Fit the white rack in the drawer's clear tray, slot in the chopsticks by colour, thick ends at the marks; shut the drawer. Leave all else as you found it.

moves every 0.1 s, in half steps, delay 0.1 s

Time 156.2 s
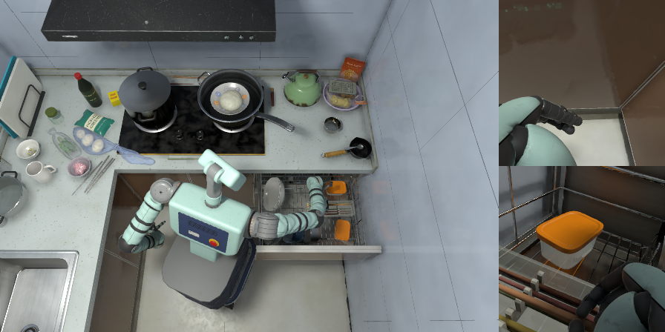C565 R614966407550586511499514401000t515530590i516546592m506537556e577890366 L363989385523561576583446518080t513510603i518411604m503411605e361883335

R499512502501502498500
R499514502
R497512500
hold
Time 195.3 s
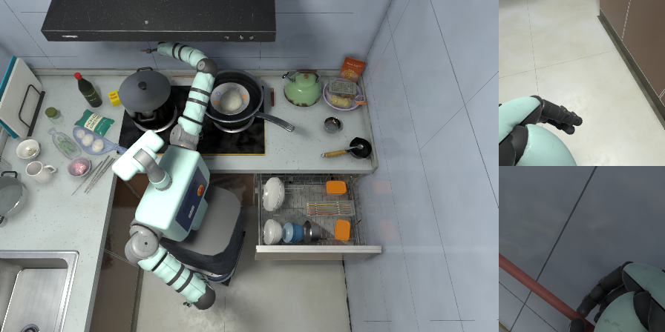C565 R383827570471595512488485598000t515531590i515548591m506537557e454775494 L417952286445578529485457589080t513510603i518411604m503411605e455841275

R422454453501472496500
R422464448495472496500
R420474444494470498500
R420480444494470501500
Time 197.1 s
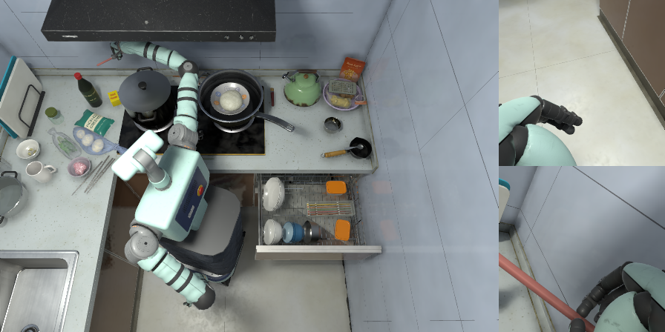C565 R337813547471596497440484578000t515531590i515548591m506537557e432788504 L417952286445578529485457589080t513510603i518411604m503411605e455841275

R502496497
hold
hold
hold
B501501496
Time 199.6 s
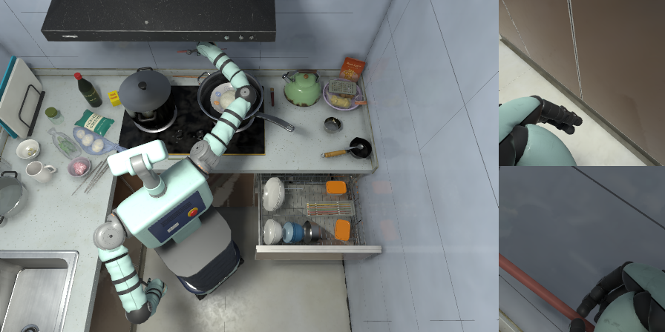C565 R442814555474596513492484598000t515531590i515548591m506537557e495788470 L368952293469578554536457583080t513510603i518411604m503411605e396841263

B484490428
B484489425
B483488423
B482488421
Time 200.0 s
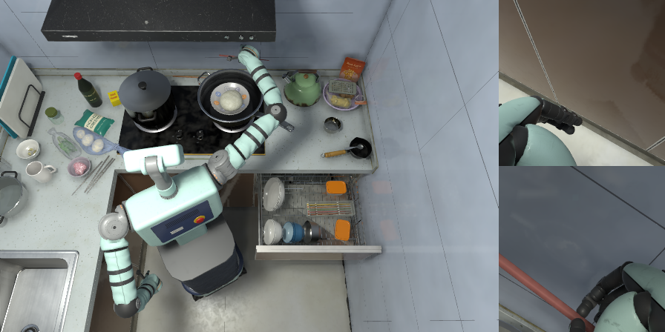C565 R501813540478596519517484597000t515531590i515548591m506537557e534788441 L362952305484578560556457571080t513510603i518411604m503411605e381841270

B482488420
B482488420
B482489421
B483489422
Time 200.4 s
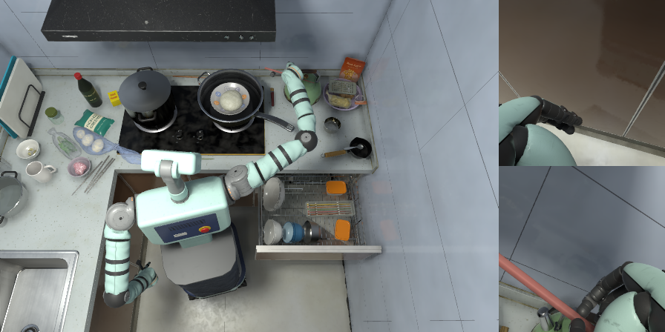C565 R547814516482596524538484591000t515531590i515548591m506537557e554788416 L361952317497578562570457557080t513510603i518411604m503411605e372841277

B484489425
B484489429
B485490433
B486491437
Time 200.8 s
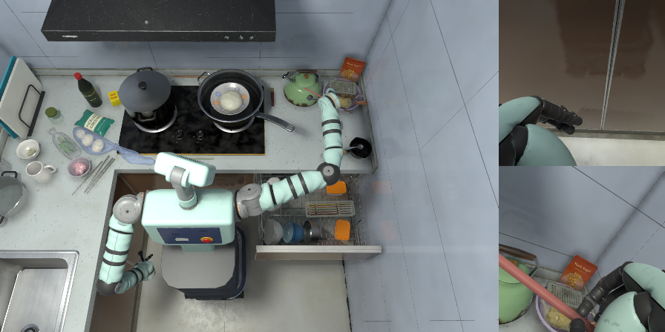C565 R588813480488596527558484580000t515531590i515548591m506537557e573788381 L361952329512578561581457540080t513510603i518411604m503411605e363841287

B487492443
B489492450
B491493457
B492494464
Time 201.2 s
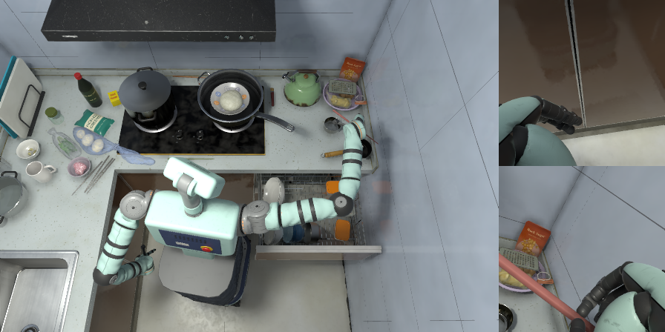C565 R613813447493595529571484569000t515531590i515548591m506537557e581788351 L363952337522578558586457525080t513510603i518411604m503411605e358841297

B494496471
B496497479
B497498488
hold
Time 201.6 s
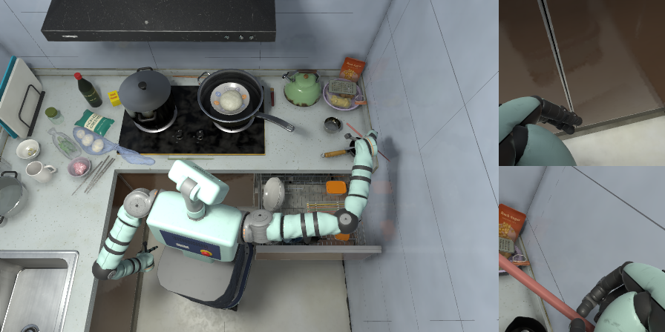C565 R622813431496595529576484563000t515531590i515548591m506537557e583788335 L365952341527578556588457518080t513510603i518411604m503411605e356841302

hold
hold
R499502502 L500502500
R499514502e503518502 L498512499e499512504
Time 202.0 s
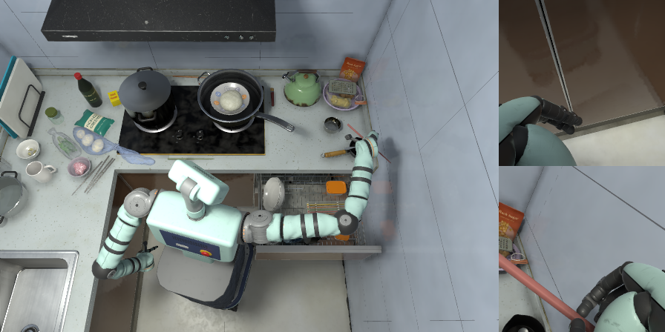C565 R623813430496596529576484563000t515531590i515548591m506537557e583788334 L365952341527578556588457518080t513510603i518411604m503411605e356841302

R499528502e503536502 L497524498e498524509
R499540502e503544502 L497534498497500500500e498534512
R499546504499500502500e503546502 L498544499e502542514
R498550503e502544501 L498550499e506546515
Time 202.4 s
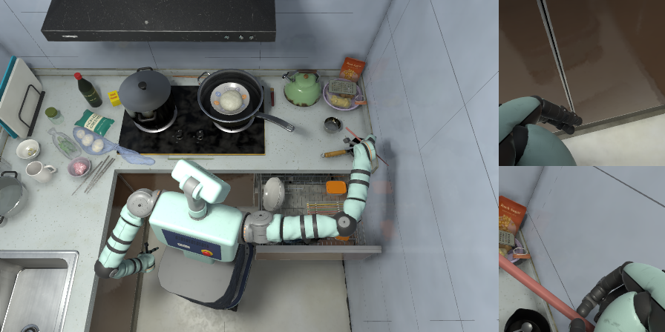C565 R623822431495596529576485563000t515531590i515548591m506537557e584795334 L365959341527579555588457519080t513510603i518411604m503411605e356846304

R497546500e501540498 L500548500e506544515
R498538499e500536500 L498542499e504540514
R497538498498500499500e500532500 L498540499e504538514
R497532498e498528499 L498534499e504532511
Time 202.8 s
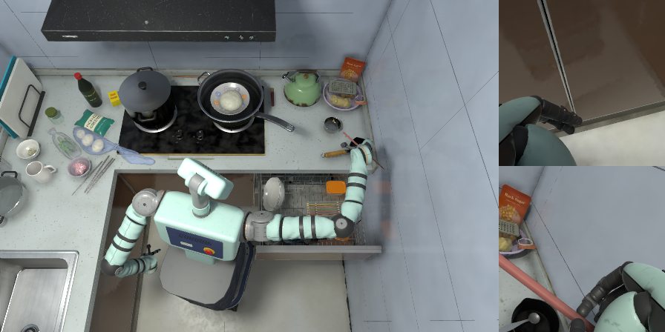C565 R623833431495596528576485563000t515531590i515548591m506537557e584804334 L365970340527579555588457519080t513510603i518411604m503411605e357856307

R498530499e497524500 L498532499e504532511
R497530500e496524502 L498532499e504532511
R498528499e494520501 L498532499e504532511
R497528498e493518499 L497534500e504532511
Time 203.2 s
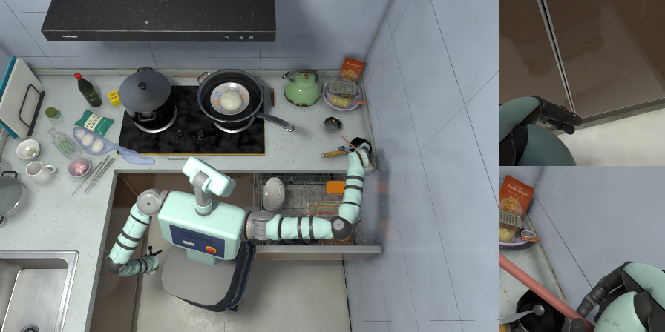C565 R623842431495596528576485563000t515531590i515548591m506537557e584810334 L365978340527579555588457519080t513510603i518411604m503411605e358864310

R497528498e490516500 L499534502e504534514
R497528498e486512502 L500536500e504536514
R495528496e483510502 L499536502e504536514
R495518496503500500500e482510501 L500528503e504530511
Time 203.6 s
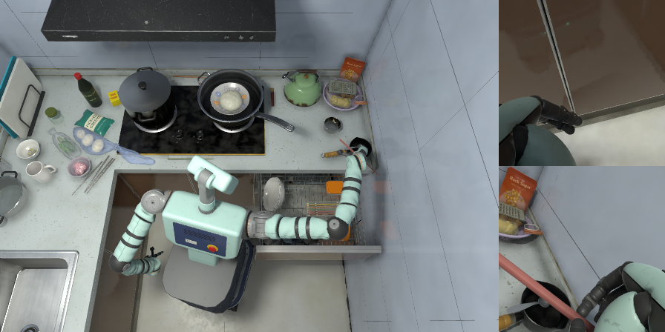C565 R623849431495596528576485563000t515531590i515548591m506537557e582813335 L365986340527579555588457519080t513510603i518411604m503411605e359871313

R497504495e482506501 L500518503503500500500e504520508
R497494495 L499506502
R497492495
hold
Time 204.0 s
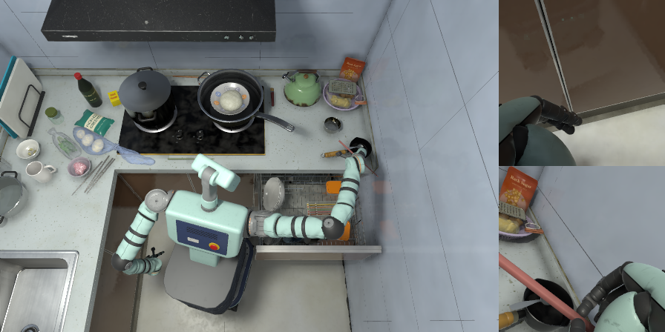C565 R623850431496596529576484563000t515531590i515548591m506537557e578814335 L365989341527578556588457518080t513510603i518411604m503411605e360876315

hold
L500500500
R496498502498498499500
R487490500495494496500t501502499i500499500
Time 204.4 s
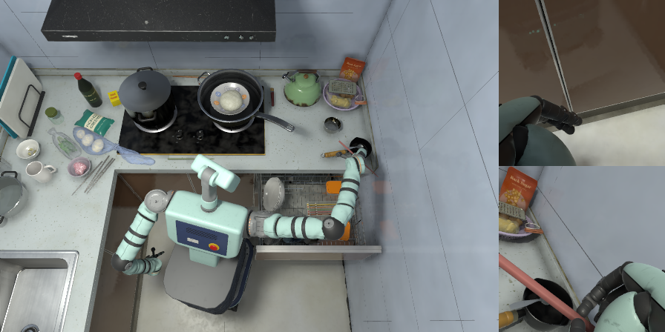C565 R622851431496596529576485563000t515531590i515548591m506537557e578814335 L365989341527578556588457518080t513510603i518411604m503411605e360876314

R476484498488488493500
R461480497477480490500
R455486495472474488500
R459502488466470488500
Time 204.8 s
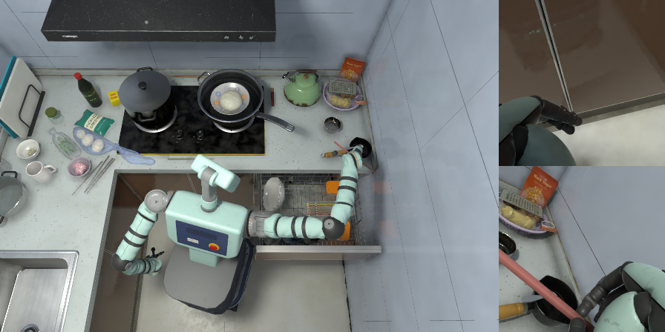C565 R617848430499599516567489573000t515532590i515548592m506537557e578814335 L365989341527578556588457518080t513510603i518411604m503411605e360876314

R467524481462468493500
R477554477462470500500
R490578474463474504500
R501594473468478511500
